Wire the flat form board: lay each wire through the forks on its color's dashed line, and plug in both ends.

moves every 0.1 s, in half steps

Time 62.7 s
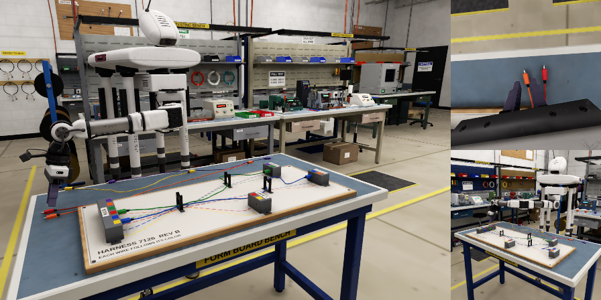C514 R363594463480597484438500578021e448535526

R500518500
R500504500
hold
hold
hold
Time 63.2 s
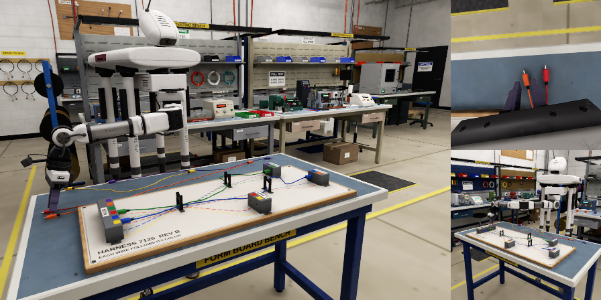C514 R363598463480597484438500578021e448536526

R500514500
R500528500
R500532500
R500526500
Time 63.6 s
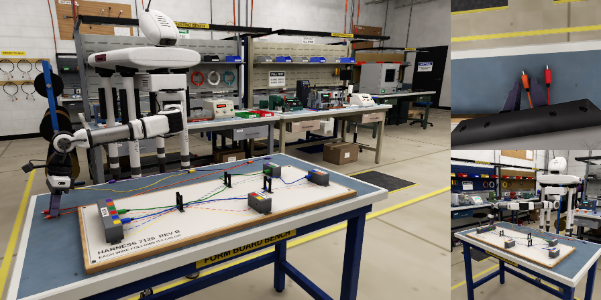C514 R363603463480597484438500578021e448539526

R500514500
R500506500
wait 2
R500500500500500500479
hold
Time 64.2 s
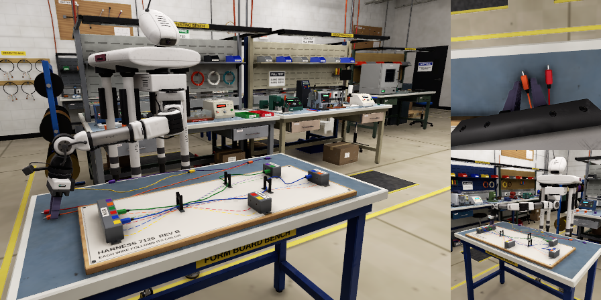C514 R363604463480597484438500578021e448540526

hold
hold
hold
hold
R500494500
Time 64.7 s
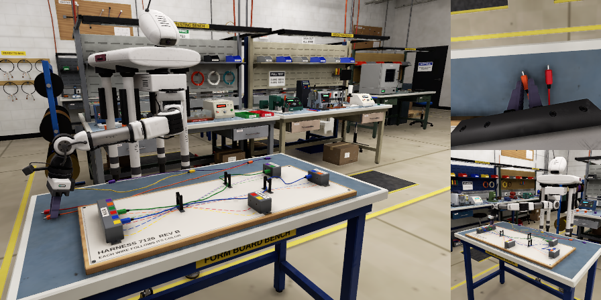C514 R363604463480597484438500578011e448540526

R500472500
R500442500
R504414501
R512402502
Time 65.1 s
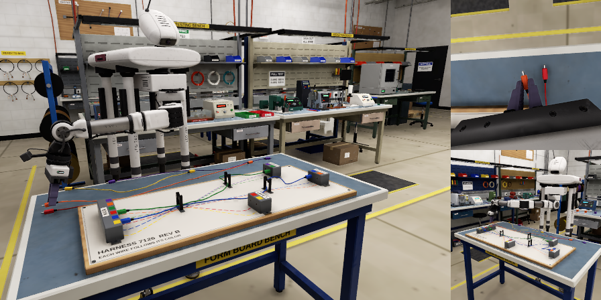C514 R364591463480597483438500578011e448534526

R538410503500502500500
R570430505500504500500e560474516
R598462505500504500500
R608486506502504500500
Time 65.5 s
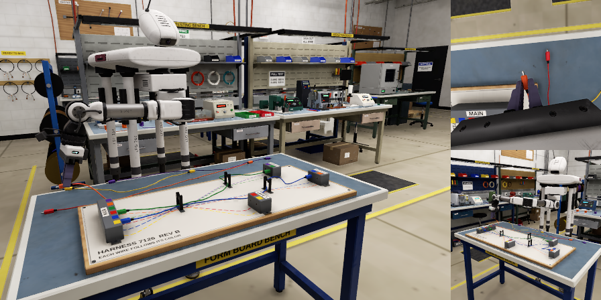C514 R380579465479596484439501580011e459528529

R612500507502506498500
R614502507500506498500
R614502507500506500500
R614502507
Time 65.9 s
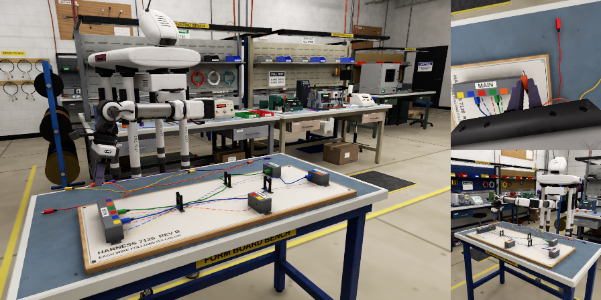C514 R403579466479596485443500582011e478529537

R612502507500504500500
R612502509500506498500
R614500507500506498500
R614500507502506500500
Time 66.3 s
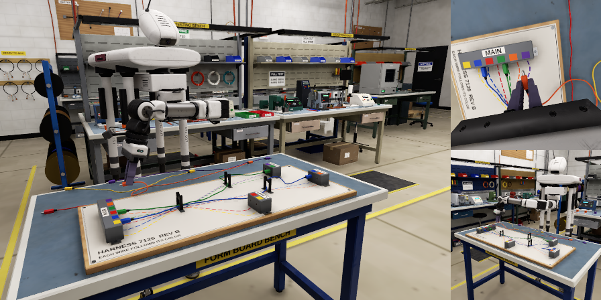C514 R427579468478597486446501584011e492530547

R612502507502504500500
R612502507500504500500
R614500507500504498500
R610502504500504498500
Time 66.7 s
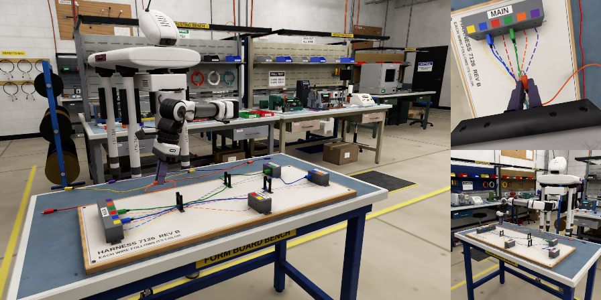C514 R451579470478597487449500586011e502532557

R586508493500506500500
R557516479
R510530471500502498500
R476542471
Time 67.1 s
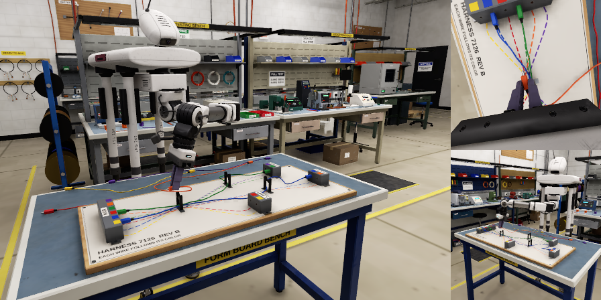C514 R459584466477597488451500587011e503534559

R470552482
R483554494
R472544500
R445530505
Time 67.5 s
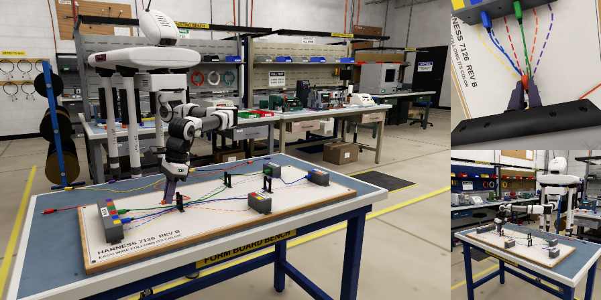C514 R453594464478597487451500587011e501539555

R415512505
R399496505
R401492499
R414498491500502502500
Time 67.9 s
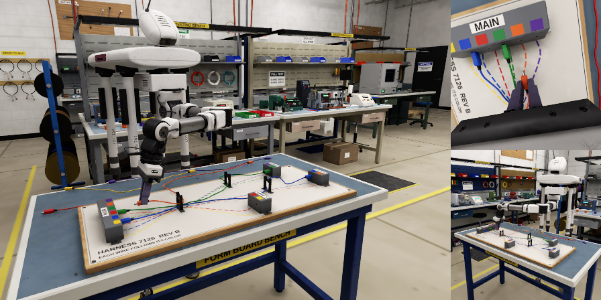C514 R433594464478597487451500587011e495538549

R436502483
R454504480
R476502487
hold
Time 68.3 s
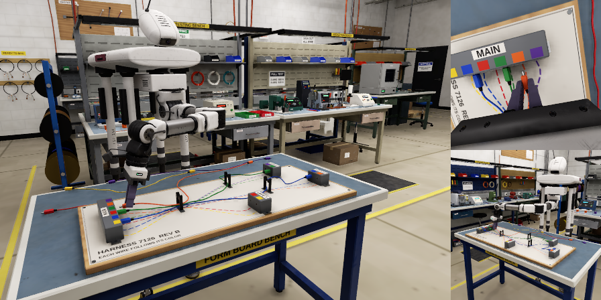C514 R425594461477597488452500588011e488539544

hold
hold
hold
R491502495
R481504489
